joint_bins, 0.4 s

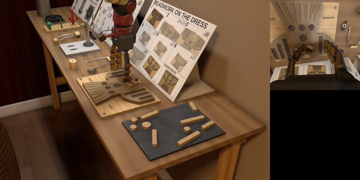R joints 2 20 58 55 11 45 12, 681 18 56, 5 13 -99, 36 92 14, 83. Torso joints 260. Camera -22 -696 579, 63 58 -52, 67 -74 0

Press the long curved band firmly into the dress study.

128 124 126 130 127 131 129 158 128
